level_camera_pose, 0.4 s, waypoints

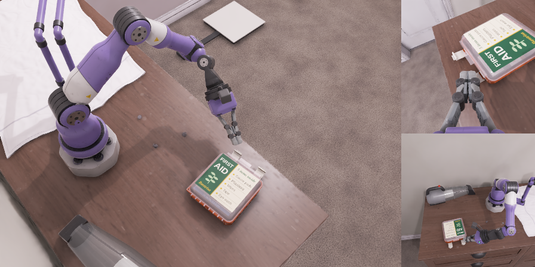R 89 786 500, 37 57 -74, -92 12 -37, 0. Camera 861, 0 84 55, 100 0 0
R522697375537557426408512463000

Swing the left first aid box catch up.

R523709382527557423406501467000
